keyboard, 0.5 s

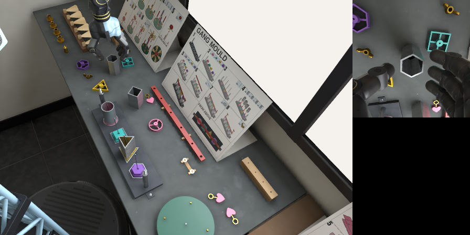R -225 799 869, 4 100 1, 94 -4 35, 56, tips 0 -41 176, 30 38 178, 0 39 178, -30 38 178. Camera 905, 5 82 57, 100 -6 0

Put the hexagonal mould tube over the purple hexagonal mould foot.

> d1 f27
